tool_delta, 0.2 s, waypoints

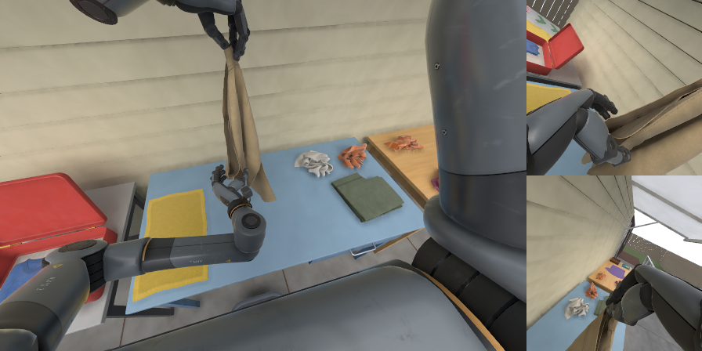R -69 129 464, 17 93 31, 93 -26 28, 0, tips 16 40 123, 24 49 124, 6 52 124, -13 48 121. L -97 437 363, 19 17 97, 97 -14 -17, 65, tips 17 -6 124, 27 -88 125, 6 -88 124, -16 -88 121. Base. Head -14 52. Camera 1685, 0 78 62, 100 0 0

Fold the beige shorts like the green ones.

R499500499t505527487i499483492m500492496r500501499 L500500499500500500501t500500500i500500500m500500500r500500500 B500500500
